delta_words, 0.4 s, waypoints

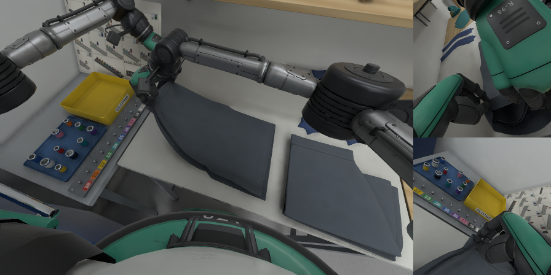R -182 399 366, -3 100 1, -93 -3 36, 0, tips 13 44 123, 23 56 126, 3 59 127, -12 48 120, -28 50 109. L -134 398 478, -4 100 0, -98 -3 20, 0, tips 20 -48 121, 23 -59 126, 4 -49 122, -12 -50 121, -28 -51 110. Base. Head 8 55. Camera 1320, -1 86 50, 100 1 0

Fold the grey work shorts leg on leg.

R right 11 up 39 near 4 tipnear 1 tipright 2t507532482i496478489m502485493r500498499l500500500 L right 11 up 39 near 4 tipnear 1 tipright 1t501473484i496524489m500503499r500500500l500500500 B500500500 E499500
